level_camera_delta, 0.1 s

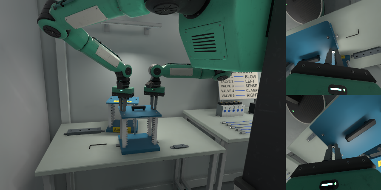R 71 276 917, 0 100 0, -97 0 25, 8. L -100 278 874, 0 100 0, -97 0 25, 9. Base. Camera 499, 1 22 98, 100 -3 0

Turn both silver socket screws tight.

R500500500500521500515 L500499500500521501514 B500500500
